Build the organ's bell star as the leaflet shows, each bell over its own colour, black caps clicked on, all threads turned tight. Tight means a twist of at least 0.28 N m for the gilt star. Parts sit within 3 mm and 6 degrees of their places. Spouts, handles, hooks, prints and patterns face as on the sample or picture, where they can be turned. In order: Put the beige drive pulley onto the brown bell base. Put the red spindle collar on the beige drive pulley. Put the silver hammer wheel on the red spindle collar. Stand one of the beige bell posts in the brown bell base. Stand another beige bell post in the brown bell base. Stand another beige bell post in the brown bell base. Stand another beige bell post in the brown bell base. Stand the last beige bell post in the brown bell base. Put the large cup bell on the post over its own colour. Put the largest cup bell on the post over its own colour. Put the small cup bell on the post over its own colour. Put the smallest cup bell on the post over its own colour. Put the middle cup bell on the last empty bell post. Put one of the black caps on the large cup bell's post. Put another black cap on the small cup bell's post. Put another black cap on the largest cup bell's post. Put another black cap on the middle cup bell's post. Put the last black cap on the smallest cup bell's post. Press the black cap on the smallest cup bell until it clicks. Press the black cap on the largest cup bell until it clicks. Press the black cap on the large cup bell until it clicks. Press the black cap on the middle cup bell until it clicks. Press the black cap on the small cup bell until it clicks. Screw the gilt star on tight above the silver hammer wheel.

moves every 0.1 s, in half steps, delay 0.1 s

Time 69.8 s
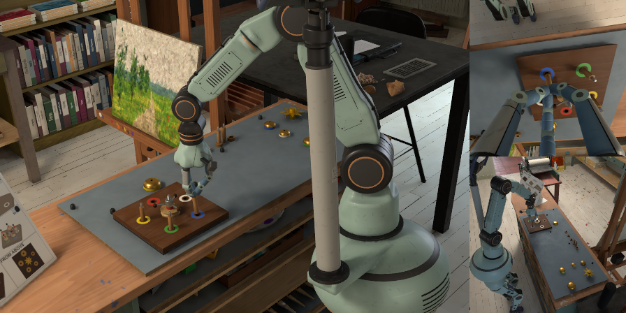C530 R464716586499600500401499488000t500496646i509505647m491505646e530596574

R504512502
R507512503
R507518503
R504524502
R500526500
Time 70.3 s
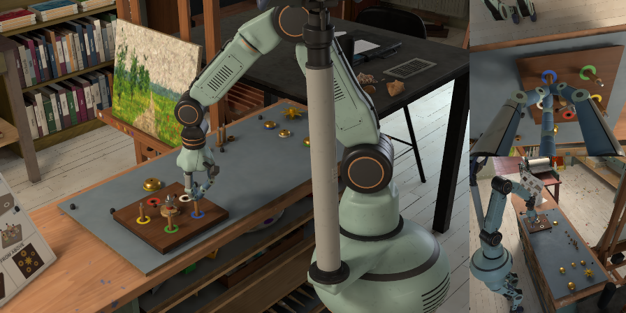C530 R465719586499600500401499489000t500496646i508505646m491505646e529597574

R500526500
R501526498
R500532500t500504498i495498498m505498498
hold
R502530501
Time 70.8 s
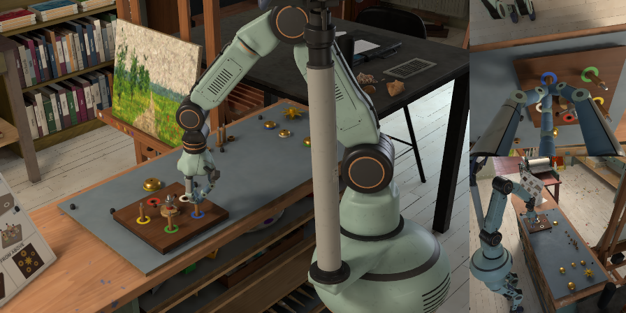C530 R465721586498600501401498489000t500495647i508503644m491503644e527598575

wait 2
R503520499t500503499i497499500m502500500
R503512499t500499500i499500500m501500500
R502506501t500498500i502501500m498501500
R500502500t500495500i504502500m497502500
R500500500t500485500i510506501m490506501
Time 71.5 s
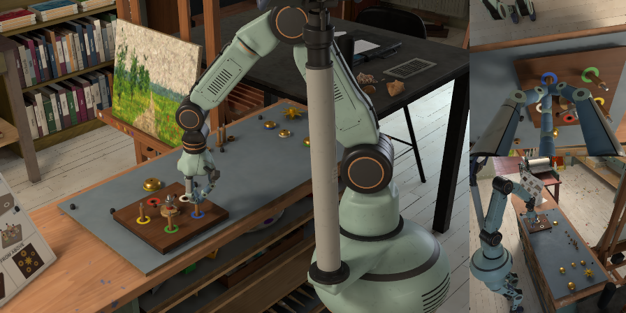C530 R465721586499600500401499489001t500494647i509503644m490503644e527598575

R500496500t500481500i517511502m483511502
Rt500486500i512508502m488509502
Rt500494500i505504502m496504502
hold
hold
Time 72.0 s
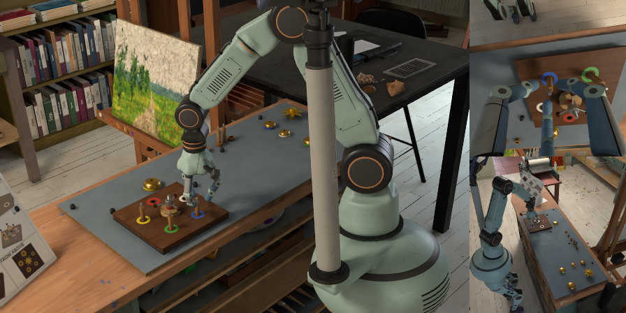C530 R465721586499600500401499489037t500475647i523513646m476513646e527598574

R500484504
R501470513500502500500
R504466541500504500500
R506468572500504500500
R509480597500504500500
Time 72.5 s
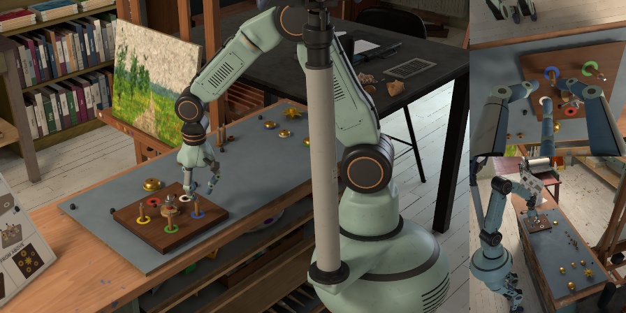C530 R466716590499600500401499490035t500475647i522512647m478512647e530596575

R509492606500506500500
R509500611501506498500
R509500612501504498500
R509500612502504501500
R509500611502504501500
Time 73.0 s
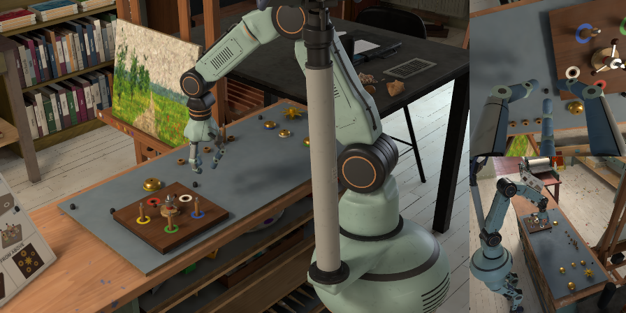C530 R468713619499600499400499494035t500475647i522512647m478512647e530599585

R510502609503506499500
R509502611
R509500612502504501500
R509500611500506500500
R509500611
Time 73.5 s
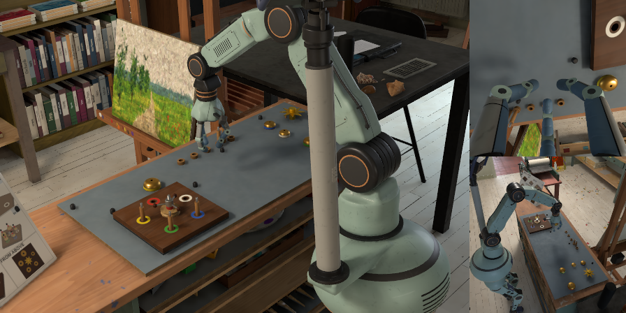C530 R470713649499600500400499498035t500475647i522512647m478512647e527606599

R508500610503504499500
R508502610502506501500
R510502609502506501500
R509508597502504501500
R506512583503504499500
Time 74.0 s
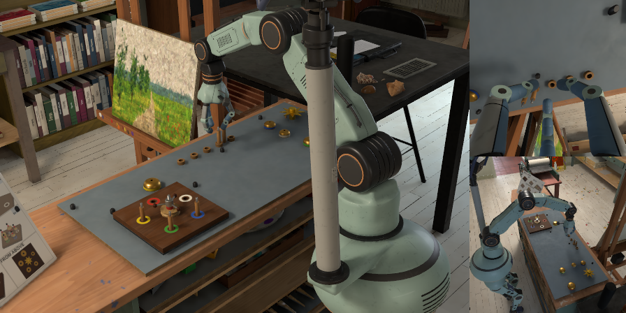C530 R473713679499600500400499503035t500475647i522512647m478512647e524620615

R504516556503504499500
R503516529
R502510512502502501500
hold
hold
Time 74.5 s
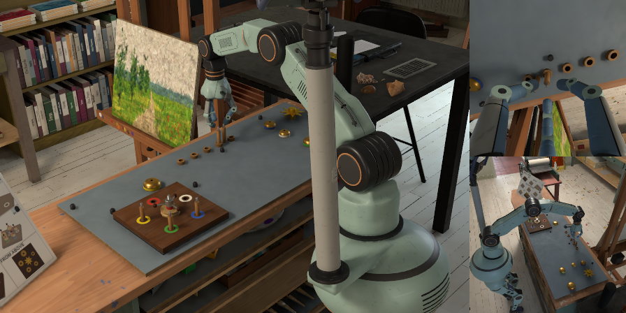C530 R474716692499600500400499506035t500475647i522512647m478512647e523630623

hold
R499506502t500506500i495498500m505497500
R500512504
R501520503t500506500i495497500m505497500
R500524500t500506500i495497500m505497500
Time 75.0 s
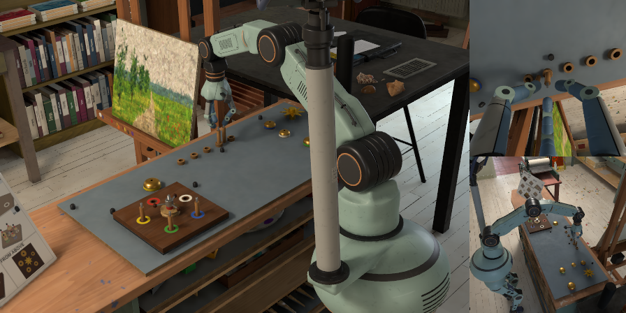C530 R474718693499600501400499506026t500480647i518511647m482510647e523630624

R500520500t500506500i495497500m505497500
R500512500t500506500i495497500m505497500
Rt500506500i495497500m506497500
Rt500506500i495497500m506497500
R500500500t500506499i495497499m506497499
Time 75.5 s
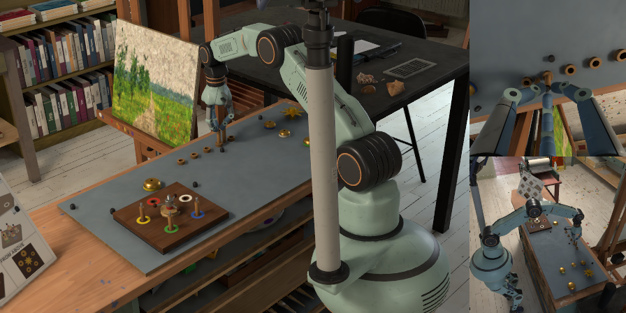C530 R474722693499600501400499506009t500489647i512507647m489506647e522632625

Rt500506499i495497499m506497499
Rt500501499i498499499m502499499
Rt500504498i494497497m506496497
Ri493496496m507496496
hold
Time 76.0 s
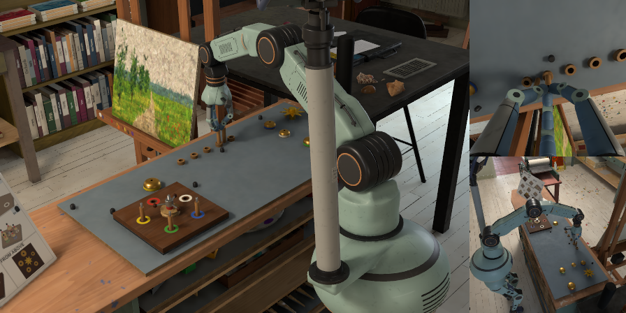C530 R474722693499600501400499506002t500492647i509505647m492504647e522632625

Rt500504498
Ri494497497
R500498500
R498484499
R496470494
R487464470
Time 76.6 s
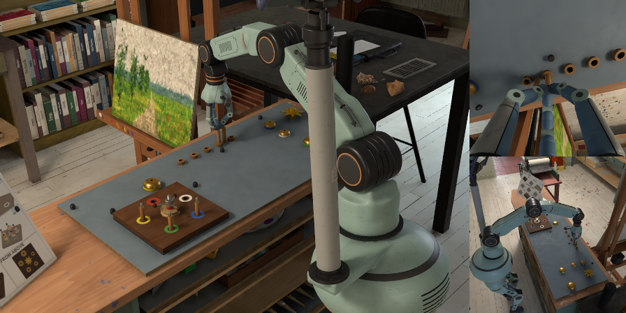C530 R474719693499600501400499506002t500492647i509505647m492504647e522631624

R476466444
R464474422
R456486410
R454494404
R454496404
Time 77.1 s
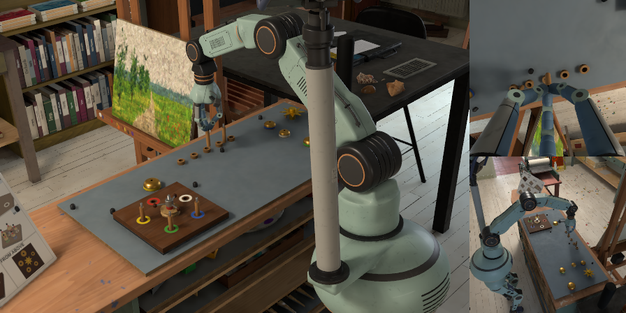C530 R465713674499600501400499506002t500492647i509505647m492504647e521621614

R456496405
R456496405
R456496405
R456496405
R455496402
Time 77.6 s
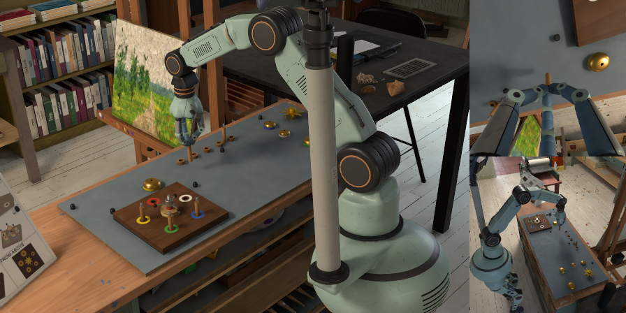C530 R453712648500600501400500506002t500492647i509505647m492504647e518614601

R455496402
R454496404
R455496407
R454498404
R457500408
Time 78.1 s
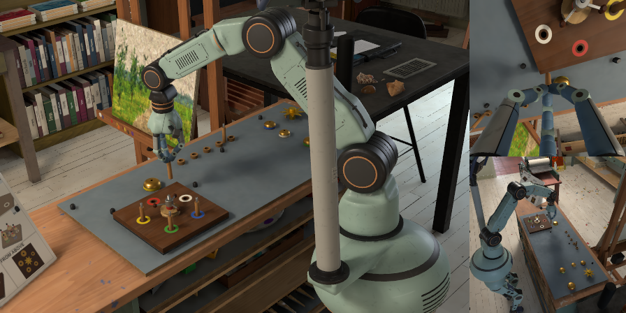C530 R441711622500600501400500506002t500492647i509505647m492504647e513611590

R462506416
R468512432
R479514456
R490512478499500502500
R495508491
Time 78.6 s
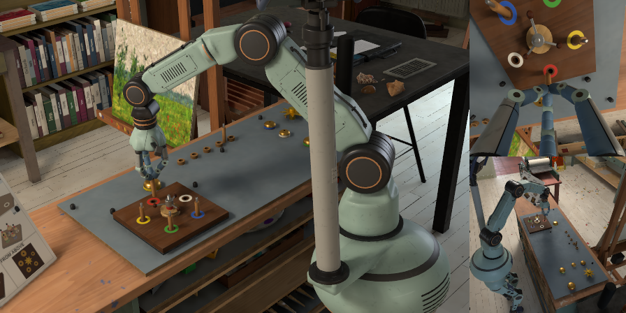C530 R433713604500600501400500506002t500492647i509505647m492504647e508613582

R497504497
R499502497
hold
hold
hold
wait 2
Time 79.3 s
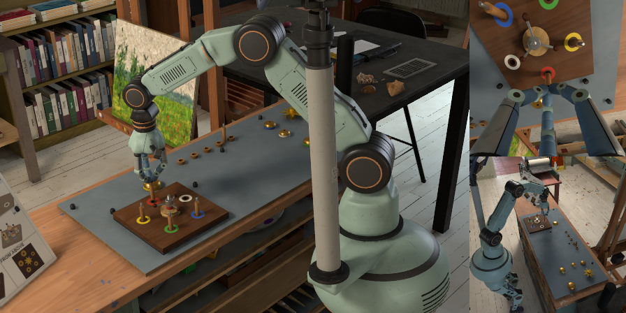C530 R432714603499600501400499506002t500492647i509505647m492504647e508613582

hold
R499508502
R499516502
R499518502
R499514502
R502510501
R503512499
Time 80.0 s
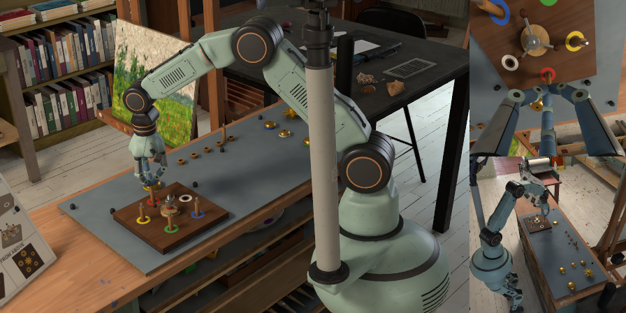C530 R432717604499600501400499506002t500493647i509505647m492504647e507614582

R502518501i495496497m507498496
R500524500
R500528500
R500528500
R500526500
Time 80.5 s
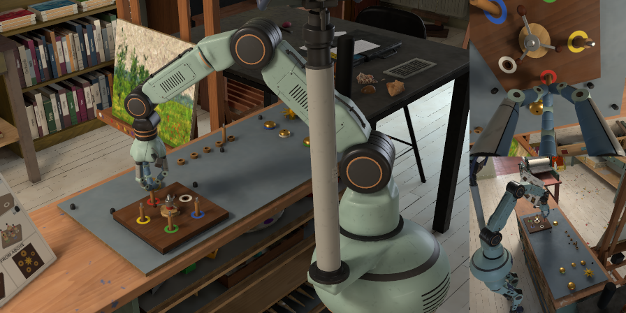C530 R432721604499600501400499506001t500493646i509504646m493504646e506615583

R500530500i494498498m505497498
R500530500
hold
hold
R502520501t500502499i497499499m503499499
R502510501t500501500i499500500m501500500
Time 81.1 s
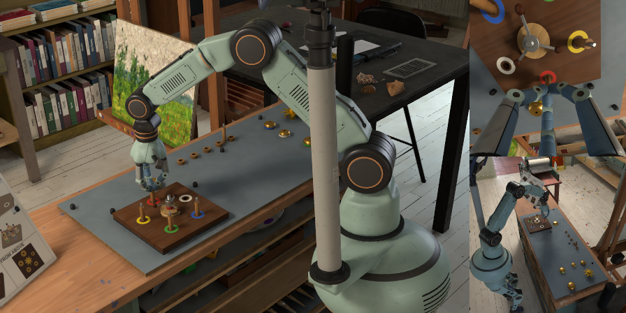C530 R432722603498600501400498506001t500492646i509504645m493503646e505616583

R499506502t500498500i502501500m498501500
R499502502t500495500i504502500m496502500
R500498500t500487500i510506500m490506500
R500492500t500481500i515510501m486508501
R501480503t500488500i509507501m489507501
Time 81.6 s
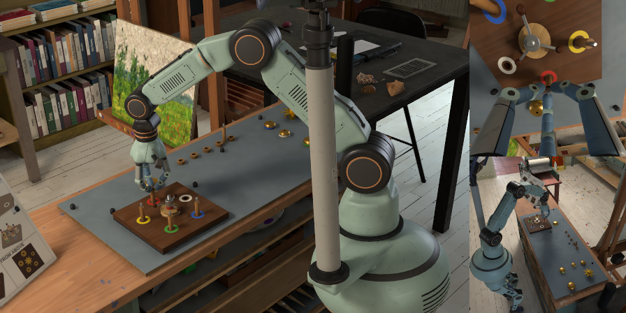C530 R432721604499600501400499506017t500483647i516508645m487507646e506616583

R504470510t500495500i504503501
R517464538i499500500
R531468565
R544480586i499500500
R548492597
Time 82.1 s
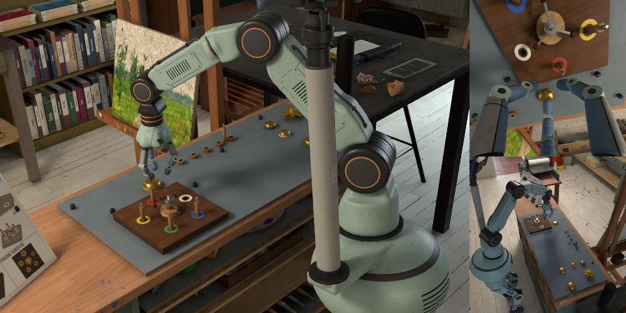C530 R437714614499600501400499506035t500475647i522512646m478513647e510612585

R549498599
R549500599
R547500598
R547502598
R549502599
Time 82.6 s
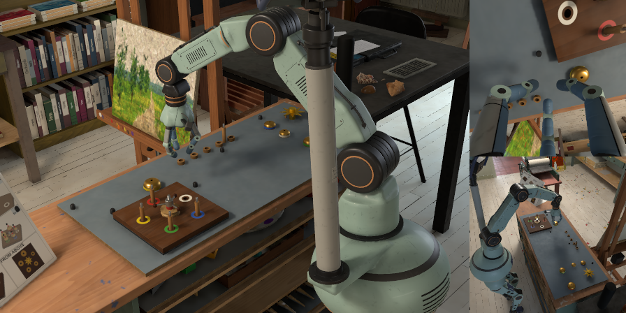C530 R450713641499600500400499506034t500475647i522513646m478513647e516612596

R548500601
R548500601
R549500599
R549500599
R549502599
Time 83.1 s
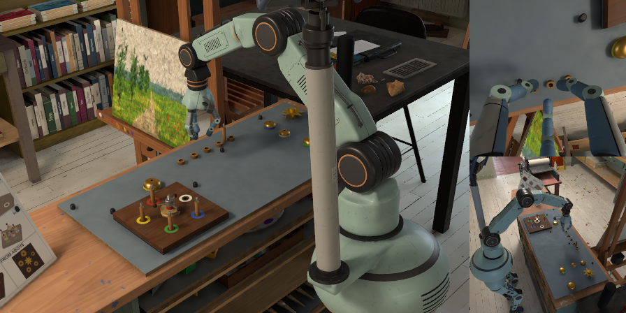C530 R463713668499600500400499506034t500475647i522513646m478513647e520617608

R548502601
R548502597
R543506588501500498500
R534512573
R523516549
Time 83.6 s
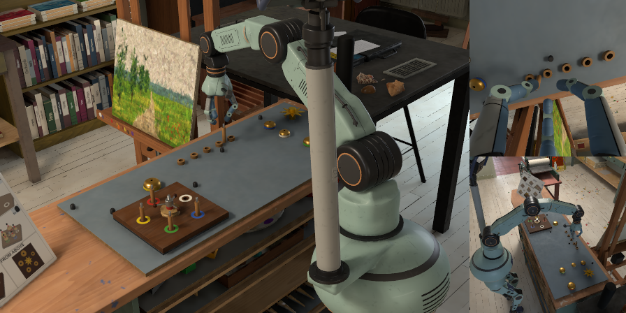C530 R476714693499600500400499506034t500475647i522513646m478513647e524628622

R512516527
R506508511
hold
hold
hold
R499508497t500505500i496498500m504497500
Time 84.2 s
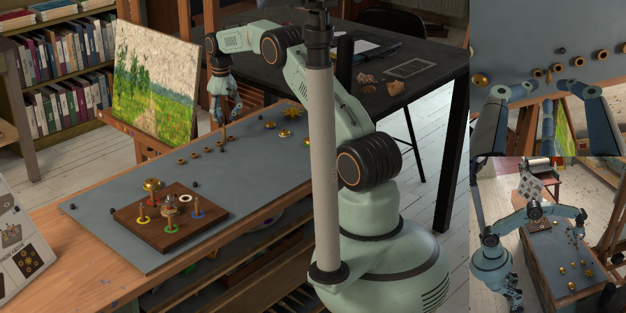C530 R478716699499600501400499506034t500475647i522513646m478513647e525633627

R497514497
R497520497t500505500i496498500m504497500
R498522499t500505500i496497500m505497500
R500520500t500505500i496498500m505498500
R500514500t500505500i496497500m505498500
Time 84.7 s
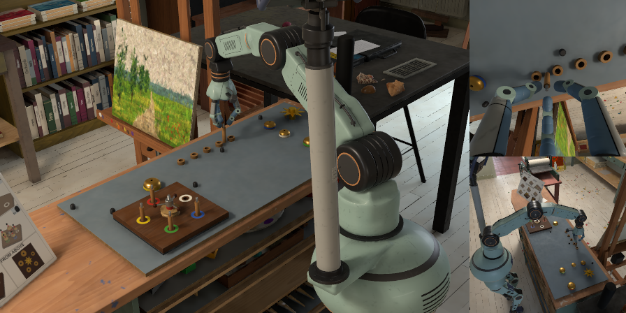C530 R478721698500600501400500506022t500482647i517510646m484509647e524634627

Rt500505500i496498500m505497500
Rt500505500i496498500m505497500
Rt500505500i496498500m505497500
Rt500505500i496497500m505497500
Rt500505500i496497500m505497500
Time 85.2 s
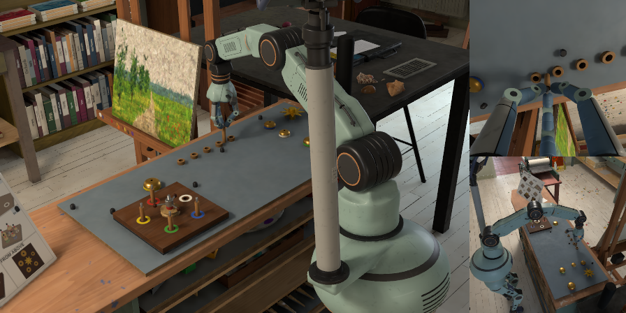C530 R478722698499600501400499506007t500489647i511507647m491505647e524635628

Rt500505500i496497500m505497500
Rt500502499i497499499m503498498
Rt500504497i494496496m507496495
hold
Ri494497496m506497496
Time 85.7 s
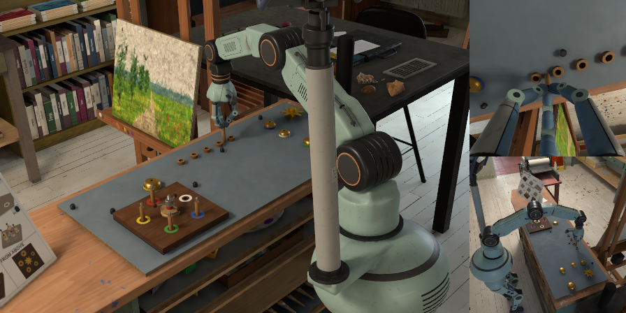C530 R478722698499600501400499506002t500492647i509505647m493504647e524634628

R501498498
R499486493500498500500
R493474480500496500500
R485470448500492500500
R479474417500490500500
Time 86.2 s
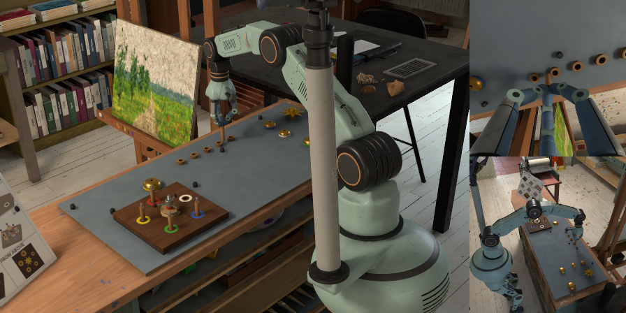C530 R477718695499600501400499504002t500492646i509505646m493504647e524632626

R473480399500490500500
R473488395498490499500
R472492392498490499500
R473492395497490501500
R473492395499490502500
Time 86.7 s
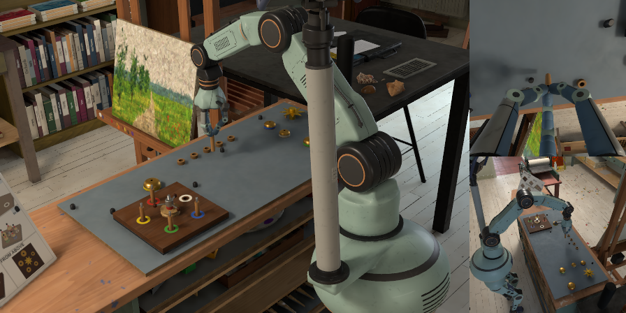C530 R470714667499600501400500494002t500492646i509505646m493504647e524616610

R471492394500490500500
R471492394498490499500
R472494392498488499500
R473494395498488499500
R473492395498490499500
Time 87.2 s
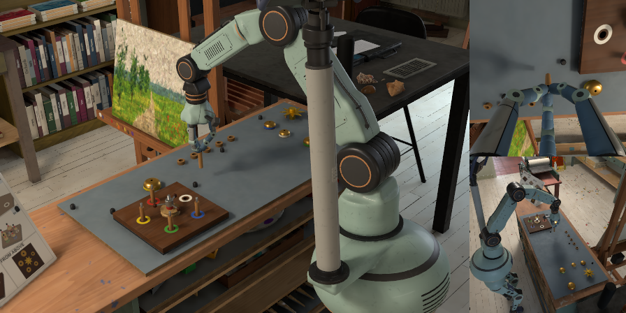C530 R462712639499600501401500484002t500492646i509505646m493504647e524606596

R471494394497490501500
R472498397499490502500
R475504407500490500500
R481510422498490499500
R486514451498492499500
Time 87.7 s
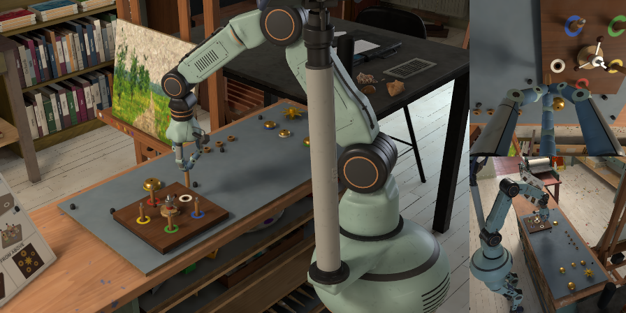C530 R455712611499600501403500475002t500492646i509505646m493504647e524602584

R493512475497494501500
R498510490
R498506495
hold
hold
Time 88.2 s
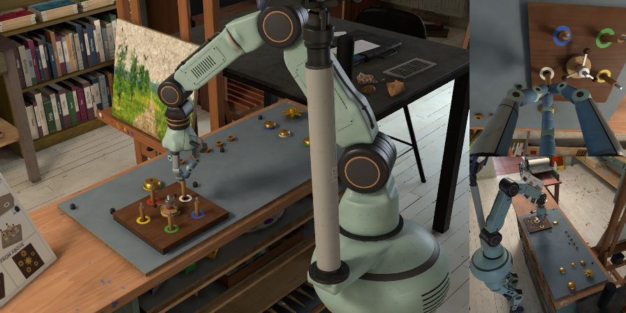C530 R454715606499600500404499472002t500492646i509505646m493504647e522602582

hold
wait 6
R502506501
R504512502
R503514503
R501512503
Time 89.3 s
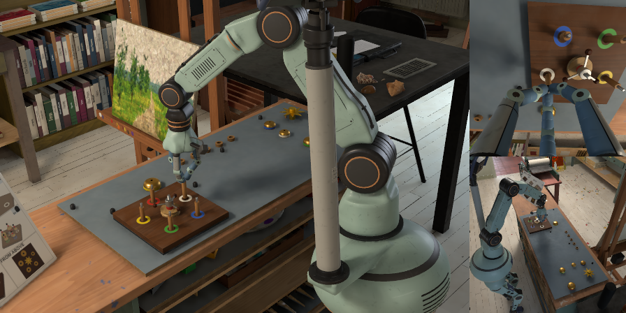C530 R454716606499600500404499472002t500492646i509505646m493504647e521603582

R499512502
R499512502
R499518502
R499524502
R500526500
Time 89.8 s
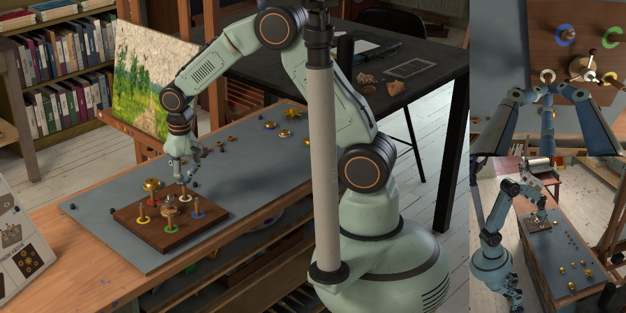C530 R454719607499600500404499472001t500492646i509505646m493504646e520604583

R500528500
R500526500t500504498i495496498m505498498
R502528501i495497498m505497498
R502530501
hold
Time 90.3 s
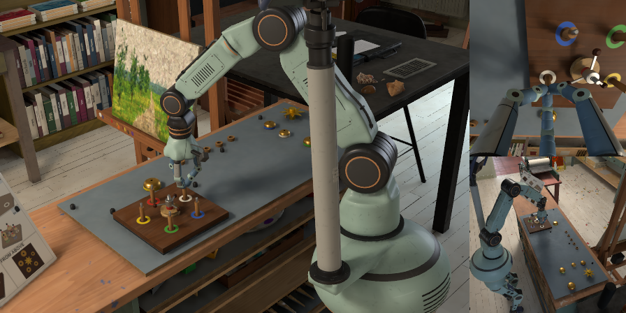C530 R454722607498600500404498472001t500492646i509504645m494503645e519605583

hold
R501520498t500502499i497499499m503499499
R501510498t500501500i499500500m500500501
R500504500t500498500i502501500m498501500
R500500500501500498500t500496500i504502500m496502500
R500498500t500488500i510506500m489506500
R499492502t500474500i520512501m479513501
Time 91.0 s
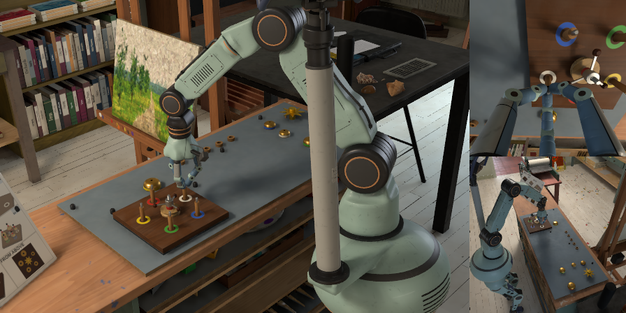C530 R454722607499600500404499472005t500490646i511505645m492504645e519605583

R493482506500504500500t500469500i528517501m471517501
R483474514500510500500t500473500i523514501m475515501
R462474534500516500500t500485500m484510500
R441480553500522500500
R430498563500524500500
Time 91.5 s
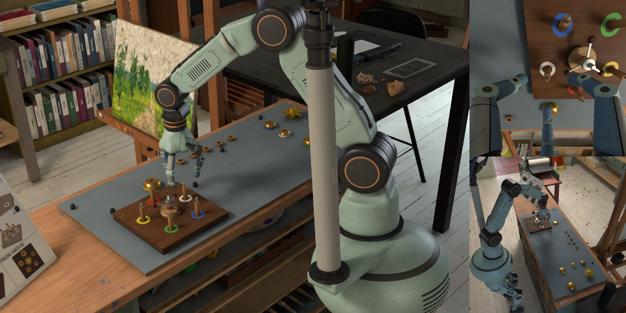C530 R450717610499600500402499478075t500453647i540523647m461522647e518606584

R427516565500524500500
R428528563502522501500
R434532559502522501500
R451536544501524503500
R468538530501522503500
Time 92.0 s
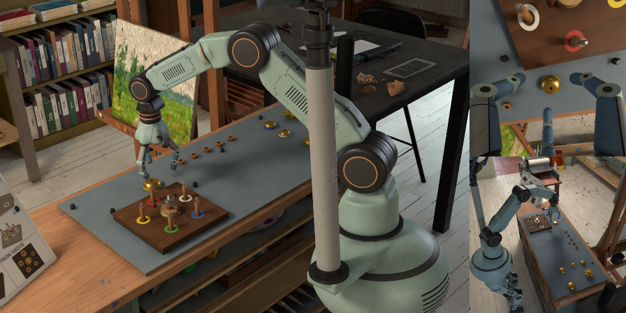C530 R431720627500600500400500500080t500452647i542524647m459524647e503623594

R483532514502518501500
R494526504502514501500
R501516498
hold
R500500500
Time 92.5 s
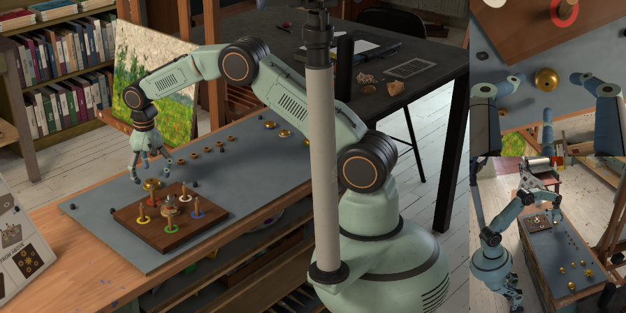C530 R427728631500600501401500515080t500452647i542524647m459524647e499630596

hold
R500502500500498500500t500505500i496498500m504497500
R503506497500490500500
R504514495500484500500t500505500i496498500m504497500
R503528497500488500500t500505500i496498500m504498500
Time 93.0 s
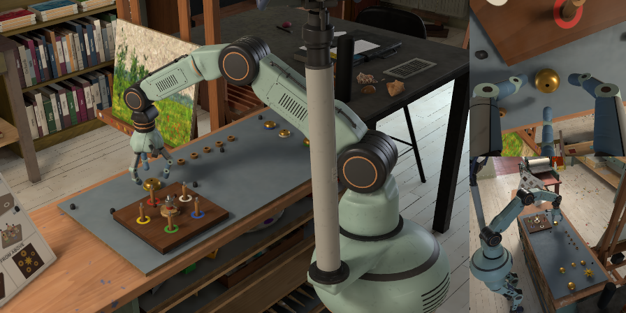C530 R427729631499600501400499510073t500456647i539522647m462522647e499630596

R500538500t500505500i496498500m504498500
R500534500t500505500i496497500m505498500
R500522500t500505500i496497500m504498500
Rt500505500i496497500m504498500
Rt500505500i496498500m504497500
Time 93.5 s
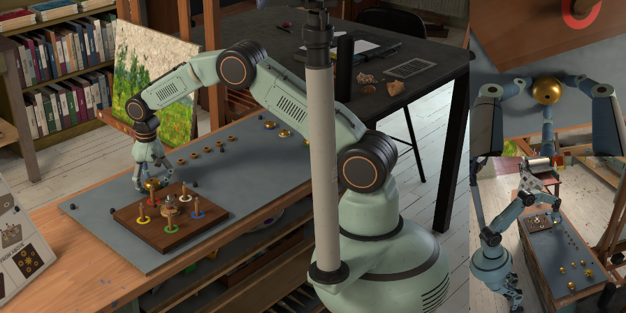C530 R427736630499600501400499506060t500463647i534519647m467519647e497633597

Rt500505500i495498500m504497500
Rt500505500i495498500m504497500
Rt500505500i496498500m505498500
Rt500501500i496497500m502499500
Rt500501500i500499500
